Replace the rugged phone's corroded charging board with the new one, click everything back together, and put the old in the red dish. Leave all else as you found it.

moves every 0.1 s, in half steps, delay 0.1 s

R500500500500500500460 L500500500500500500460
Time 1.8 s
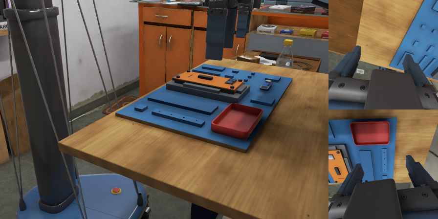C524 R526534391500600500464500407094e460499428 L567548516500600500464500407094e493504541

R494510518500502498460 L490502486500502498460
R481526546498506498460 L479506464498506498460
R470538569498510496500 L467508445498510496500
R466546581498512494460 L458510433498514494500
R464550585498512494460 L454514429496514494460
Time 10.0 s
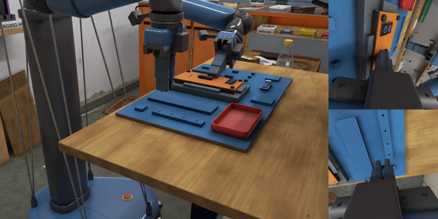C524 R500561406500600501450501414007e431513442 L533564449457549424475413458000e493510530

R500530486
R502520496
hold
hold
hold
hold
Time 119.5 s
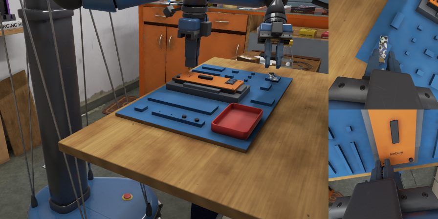C524 R520561461500600500451500413008e441511452 L584564477490581442402500517021e514503531

hold
R500506502
R500512502
R498512500
R498510500
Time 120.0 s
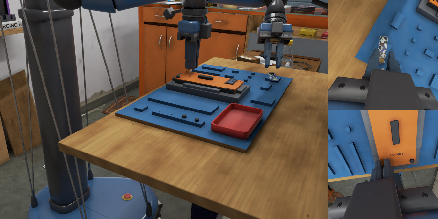C524 R520563462500600500451500413008e441511452 L584564477490581442402500517021e514503531

R500510500
R500514500
R500516500
R500518500
hold
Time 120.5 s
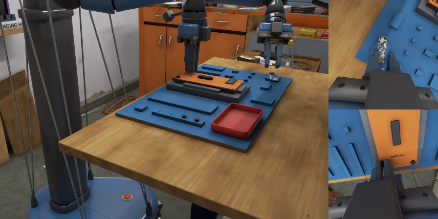C524 R520564462501600500451500413008e441511452 L583564477490581442402501517021e514502531

R500514500
hold
hold
R500506500
R500500500500500502511
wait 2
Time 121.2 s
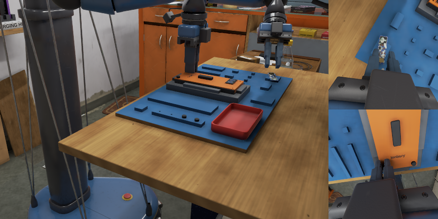C524 R520565462500600500451500413008e441511452 L584564477490581442402500517021e514503531

hold
hold
hold
R500498500
R500490500
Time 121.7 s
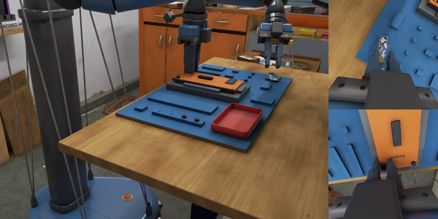C524 R520565462500600500451500413019e441511452 L584564477490581442402500517021e514503531

R498482496
R498476478
R495474456
R492482430
R490496408
